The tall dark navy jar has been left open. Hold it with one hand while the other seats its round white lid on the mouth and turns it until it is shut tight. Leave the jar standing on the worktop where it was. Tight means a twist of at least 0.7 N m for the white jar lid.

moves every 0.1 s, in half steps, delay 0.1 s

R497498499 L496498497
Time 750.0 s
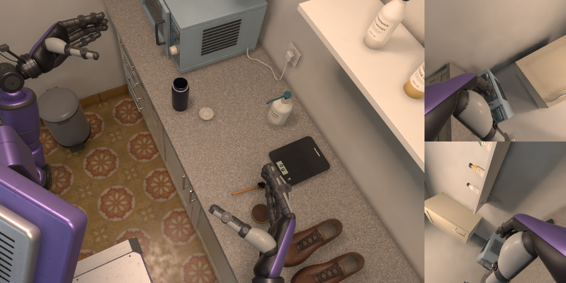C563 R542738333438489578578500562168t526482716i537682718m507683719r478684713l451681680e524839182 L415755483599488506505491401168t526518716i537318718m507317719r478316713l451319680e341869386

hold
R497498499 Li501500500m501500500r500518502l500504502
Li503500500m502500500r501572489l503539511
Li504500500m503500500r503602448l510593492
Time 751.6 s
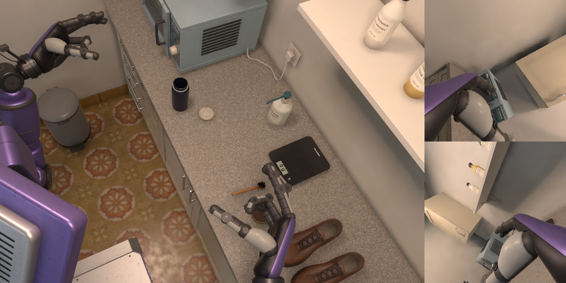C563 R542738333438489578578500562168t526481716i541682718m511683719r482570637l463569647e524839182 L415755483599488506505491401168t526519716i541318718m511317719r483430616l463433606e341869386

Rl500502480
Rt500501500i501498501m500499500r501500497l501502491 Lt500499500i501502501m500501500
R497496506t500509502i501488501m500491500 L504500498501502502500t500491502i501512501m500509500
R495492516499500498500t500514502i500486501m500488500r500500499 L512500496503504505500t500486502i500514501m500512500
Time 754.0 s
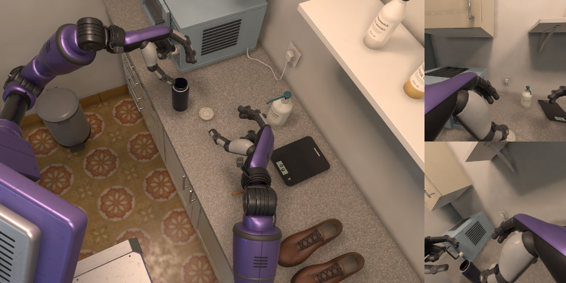C563 R538772407442541570577500564110t526514718i542649720m511650719r483570615l463568604e541803226 L493768460559577475440520422088t526475717i542361719m511361719r483429615l463431604e336804458

R494522523494504494500 L538498486510506506500e567486514
R495518521 L543506486511508508500e603522502
R498516517496502497500 L551516484513510511500e625536492
R499512512496502497500 L552526483513512516500e626532490
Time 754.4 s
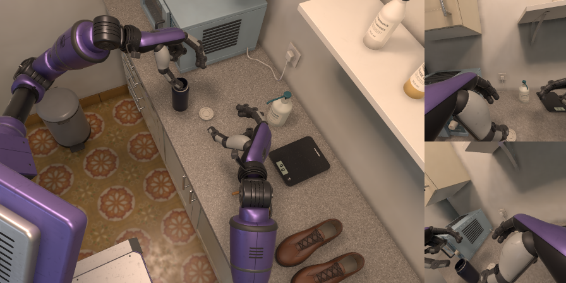C563 R537778413444546569578500563110t526514718i542649720m511650719r483570615l463568604e540801231 L503771458547586478432519429088t526475717i542361719m511361719r483429615l463431604e354797463

L545542487517516518500e602512491
L537562494518518522500
R495496498 L530574500519516524500
L523580501518516522500
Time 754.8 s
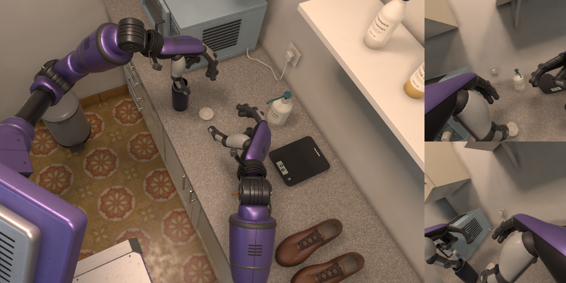C563 R538778413445547569578500562110t526514718i542649720m511650719r483570615l463568604e539801232 L511782457528594483421513440088t527475717i542361719m511361719r483429615l463431604e367797462

L522582502518516522500
L522582502518514522500
L522580499517514518500
L522578495515512515500
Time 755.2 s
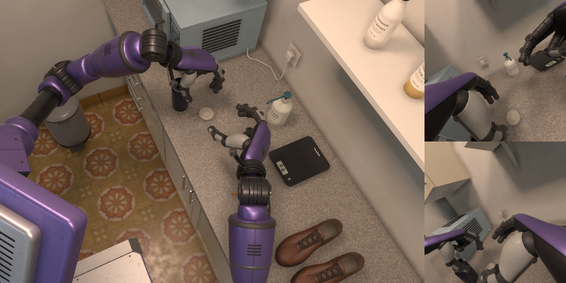C563 R538779413445547569578500562110t526514718i542649720m511650719r483570615l463568604e539801232 L515804458505600494412502453088t527475717i542361719m511361719r483429615l463431604e378796461

L523572497511506508500
L522566495508504502500
L520558494
L517546493
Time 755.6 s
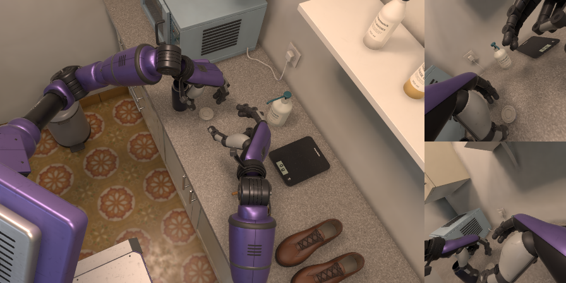C563 R538779413445547569578500562110t526514718i542649720m511650719r483570615l463568604e539801232 L519818458498600500410499457088t527475717i542361719m511361719r483429615l463431604e381799459

L511530494
L505516497
hold
hold
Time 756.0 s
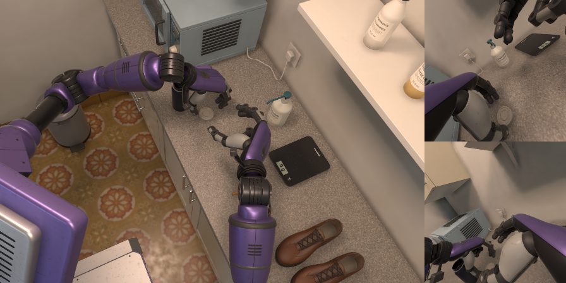C563 R537779414445547569578500563110t526514718i542649720m511650719r483570615l463568604e539801232 L522824457500600500410500457088t527475717i542361719m511361719r483429615l463431604e381803457

L497498499
R497498499
hold
R495496498 L495496498
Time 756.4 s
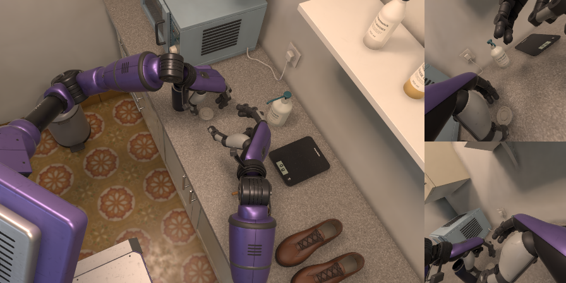C563 R538779414445547569578500562110t526514718i542649720m511650719r483570615l463568604e539801232 L522824457500600500410500457088t527475717i542361719m511361719r483429615l463431604e381803457

hold
hold
hold
Lt500497500i500502500m500501500
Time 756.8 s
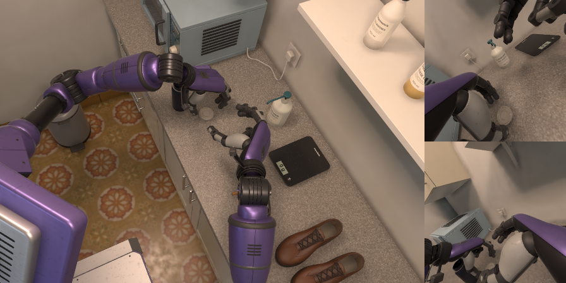C563 R537779414445547569578500562110t526514718i542649720m511650719r483570615l463568604e539801232 L522824457500600500410501457088t527475717i542361719m511361719r483429615l463431604e380803458

L498500496t500494500m500502500
L497502495t500498500i500501500m500501500
L496506493t500495500i499502500m500503500
L496506493t500484498i499508499m500508498r500500496l501500496
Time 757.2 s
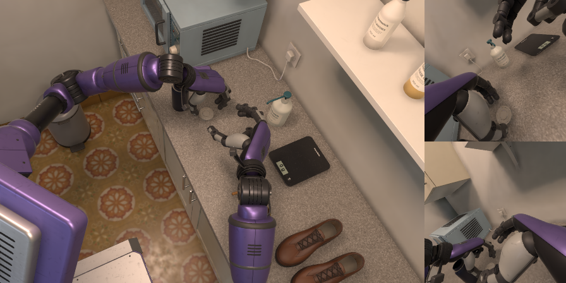C563 R537779414445547569578500563110t526514718i542649720m511650719r483570615l463568604e539801232 L522825456500600500410500457082t527471717i542363719m511363719r483429615l463431604e380804457

L496506493498500501500t500499500i500501500m500501500r500501500l501500500
L498504492t499506501i500499501m500499501r500500501
L498506492
L497508495t500504500l500500501
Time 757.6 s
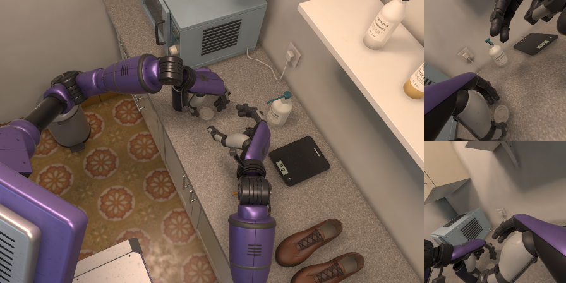C563 R537778414445547569578500562110t526514718i542649720m511650719r483570615l463568604e539801232 L522826455500600500410500457079t526470718i541364719m511365719r483430615l463431604e380804457

L496508497
L497508499
L497508499
L497510499
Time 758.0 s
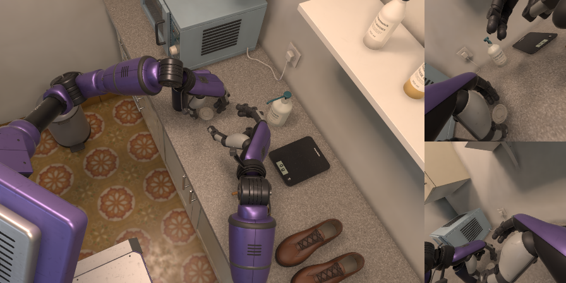C563 R537779414445547569578500562110t526514718i542649720m511650719r483570615l463568604e539801232 L521829455500600500410500457081t526472717i541364720m511364720r483429615l463431604e379805457

L497510499
L497510499
L499508498
L499508498
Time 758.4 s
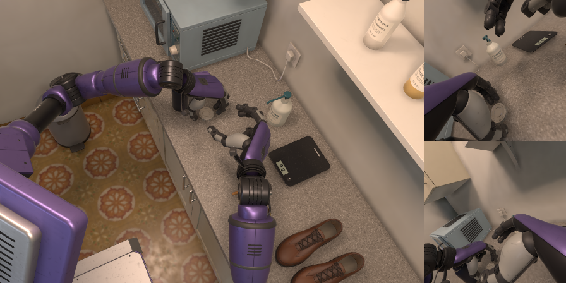C563 R537779414445547569578500562110t526514718i542649720m511650719r483570615l463568604e539801232 L521831455500600500410500457081t526472717i541365720m511365719r483429615l463431604e379806456

L496508497
L497498499i501499500m501499500
hold
hold
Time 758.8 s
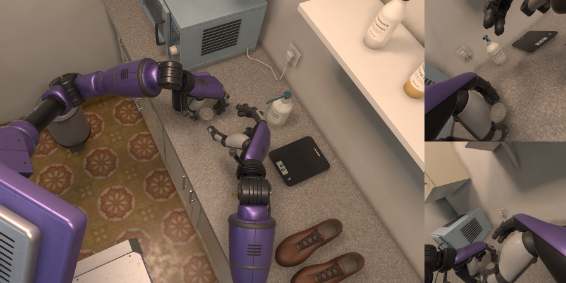C563 R537779414445547569578500562110t526514718i542649720m511650719r483570615l463568604e539801232 L521831455500600500410500457081t526471717i542364720m511364719r483429615l463431604e378807456

L496498497
hold
hold
Lt500497500i499504500m499503500
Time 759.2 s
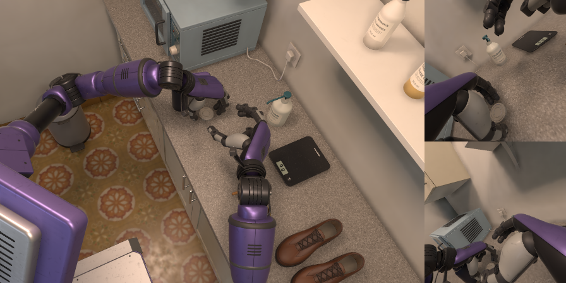C563 R537779414445547569578500562110t526514718i542649720m511650719r483570615l463568604e539801232 L521831455500600500410500457081t526471717i542364720m511364719r483429615l463431604e378807456

Lt500495500i500506500m500505500
Lm500505500
Lt500496500i500506500m500505500
Lt500497500i500506500m500505500
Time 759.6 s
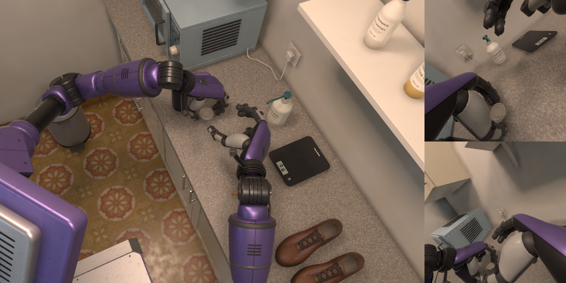C563 R537779414445547569578500562110t526514718i542649720m511650719r483570615l463568604e539801232 L521831455500600500410500457070t526467717i542370720m511370719r483429615l463431604e378807456

Lt500497500i500506500m500505500
Lt500497500i500506500m500505500
Lt500496500i500506500m500505500
Lt500496500i500506500m500505500
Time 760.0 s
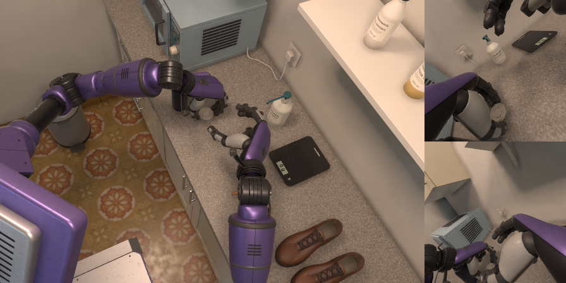C563 R537779414445547569578500562110t526514718i542649720m511650719r483570615l463568604e539801232 L521831455500600500410500457061t527464717i542377720m511376719r483429615l463431604e378807456

Lt500501500i500506500m500499500
Lt500489498i499506498m500505498r500500498l500500498
Lt502474495i498511497m499511496r500500495l501500495
Lt503461490i497516495m499517494r500500495l501499495
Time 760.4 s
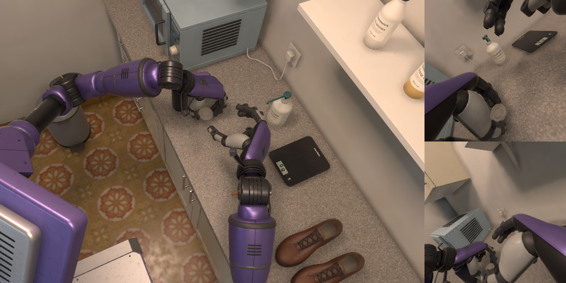C563 R537779414445547569578500562110t526514718i542649720m511650719r483570615l463568604e539801232 L521831455500600500410500457056t526462717i542381719m511378719r483429613l463431602e378807456

L497490499i498517496r500500495l501499496
L497480499500498500500i498519496m500518495r499499495l501499496
L497462499502496499500i498519495r499499495l501499496
L499448498502492499500r500499495l501499496
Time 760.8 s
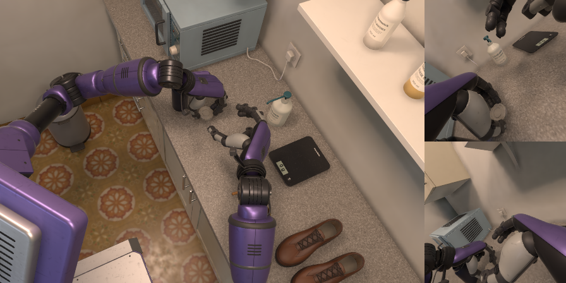C563 R537779414445547569578500563110t526514718i542649720m511650719r483570615l463568604e539801232 L521829455500600500410500456054t526460717i542381720m511378719r483429607l463430597e379806456

L496438497502484499500r500499495l500499496
L496434497503476501500
L495434498503470501500r499499496l500499496
L496436497503466501500
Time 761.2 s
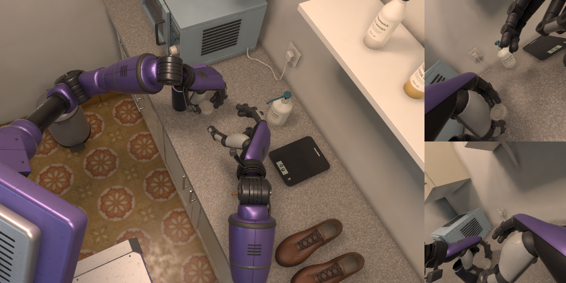C563 R537778414445547569578500563110t526514718i542649720m511650719r483570615l463568604e539801232 L521814455502600501420502440054t526461717i542381719m511379719r483428601l462428591e387801457

L496438497505464502500t504463491r499498497l500498498
L496436497505464502500
L496436497505464502500r500497499l500499499e579458487
L496438497505466504500e567434498
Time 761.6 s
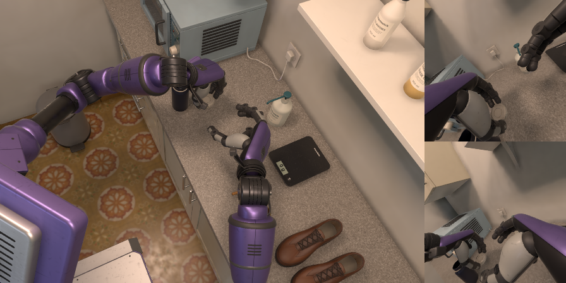C563 R537779414445547569578500563110t526514718i542649720m511650719r483570615l463568604e539801232 L520801455503600504441505420054t526461717i542382719m511379719r482426598l461426589e399796455

L496446497505472504500e546416510
R496498500 L498456496504478503500e524404519
R494500501 L497464499501482502500e511398521
R493502504 L496464500500484500500e505398518
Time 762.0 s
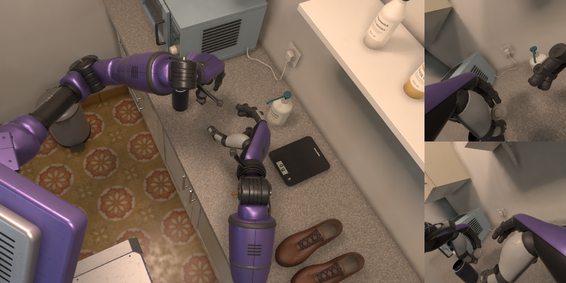C563 R537779414445547569578500563110t526514718i542649720m511650719r483570615l463568604e539801232 L520792455500600509458508410054t526461717i542382719m511379719r483425598l461426589e403775460

R489506508 L494464501499482498500e507396512
R484510513 L491464500499482498500e508402507
R482512517 L491466500499482498500e507408501
R478514523 L488468504499480498500e507406496
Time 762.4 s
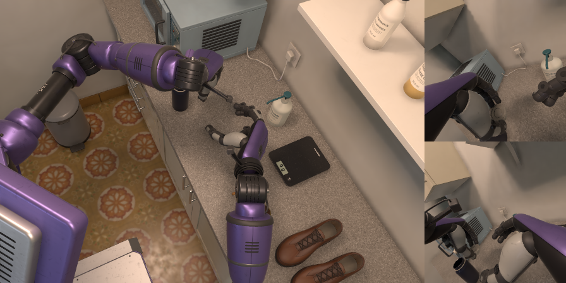C563 R535781417444547569578500563110t526514718i542649720m511650719r483570615l463568604e538802235 L519785455500599510472510404054t526461717i542382719m511379719r483425598l461426589e402753462

R469518530 L482472505499478498500e508408494
R461534537 L473480505500476500500e510414488
R457536548 L466486513500472500500e504412486
R451538553e472508545 L454492515500470500500e500414484
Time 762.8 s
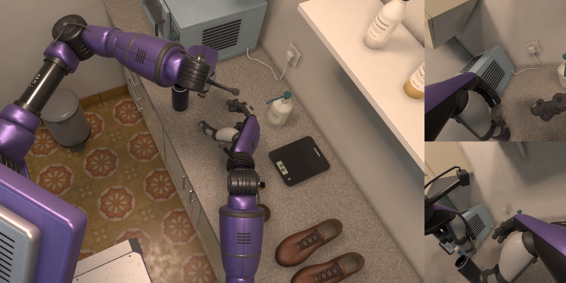C563 R528788425444547568577500563110t527514718i542649720m511650719r483570615l463568604e533804241 L514782458500599511492511401054t526461717i542382719m511379719r483425598l461426589e399732462

R444540557e486482537 L445496516502468499500e500418482
R443544560e502458533 L442500519503466501500e505424479
R448544559e504444534 L445504520502468504500e511438478
R450546556e501440540 L450508517500472504500t505463491r499499499e513456482
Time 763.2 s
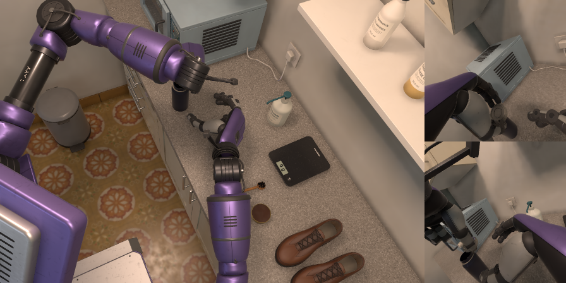C563 R516797439443547568577500564110t527514718i542649720m511650719r483570615l463568604e533796249 L502783462499599514518514403054t526461717i542382719m511379719r483425598l461426589e393715460

R450540551e494444544 L457508514500482504500e514468484
R456536546e490450544 L464510510498490505500e513474486
R468526533e487462539 L476510506e516480487
R479516520e488474529 L486508503e521486489
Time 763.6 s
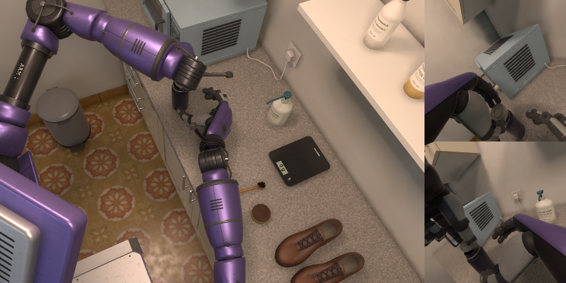C563 R506806450443546568577500564110t527514718i542649720m511650719r483570615l463568604e532786256 L494786465498599513528513405054t527461717i542381719m511379719r482425598l461426589e389709459

R489508508 L493502499500500504500e527490488
R494500501 L496498497
hold
hold
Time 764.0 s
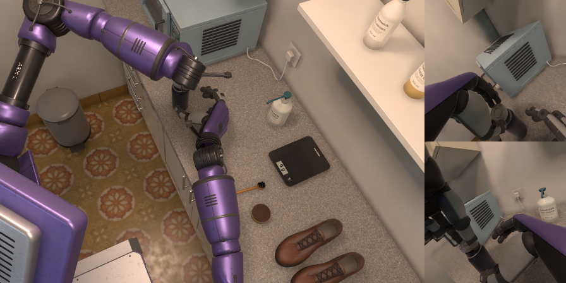C563 R506807451445547569578500563110t527514718i542649720m511650719r483570615l463568604e531785258 L493786465496599513527514405054t527461717i542381719m511379719r482425598l461426589e388707458

L499498498
hold
hold
R495502496 L498498496
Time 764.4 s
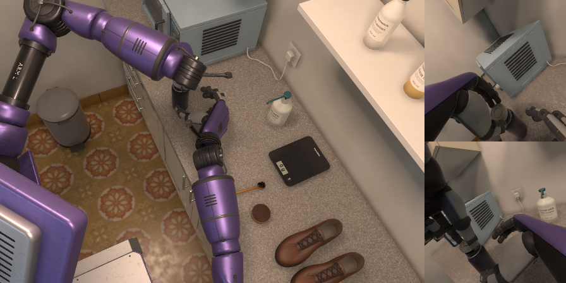C563 R506807451445547569578500562110t527514718i542649720m511650719r483570615l463568604e531785258 L493786465496599513527514405054t527461717i542381719m511379719r482425598l461426589e389707458

hold
hold
hold
R493500499t500501500i500499500m500499500
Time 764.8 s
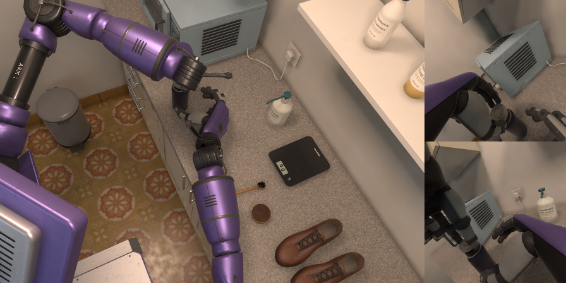C563 R506807451445547569578500562110t527514718i542649720m511650719r483570615l463568604e531786258 L493786465496599513527514405054t527461717i542381719m511379719r482425598l461426589e389707458

R488504504t500505500i500495500m500495500e494484514
R483508511e492476523
R476514522t500504500i500495500m500495500e483476532
R469522530497500499500t500504500i500495500m500495500 L497498499
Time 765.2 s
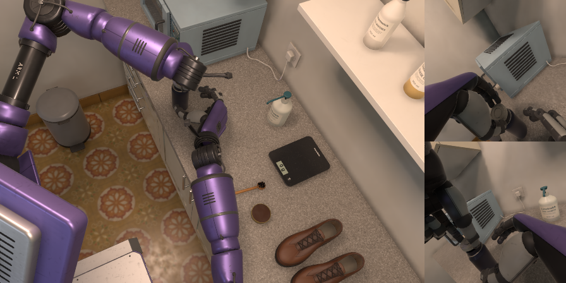C563 R503809454444547569578500563100t527518718i542644720m511645719r483570615l463568604e530782261 L493786465496599514527514405054t527461717i542381719m511379719r482425598l461426589e389707458

R465522537i500495500m500495500
R464524535t499504500i500495500m500495500
R468520529t499504500i500495500m500495500
R476514522t500504500i500495500m500495500
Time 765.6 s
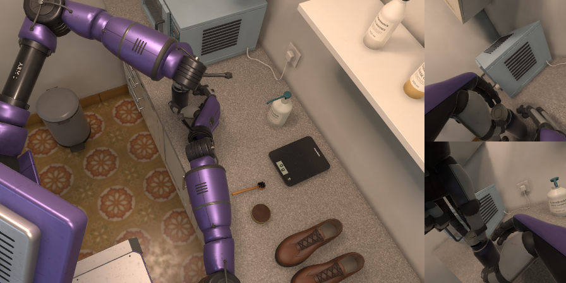C563 R497814462443547567577501564091t526522718i542639720m511640719r483570615l463568604e524782267 L493786465496599513527514405054t527461717i542381719m511379719r482425598l461426589e389706458

R485508515t500504500i500495500m500495500
R489506508t500504500i500495500m500495500
Rt500504500i500494500m500495500
R495500498t500504500i500494500m500495500
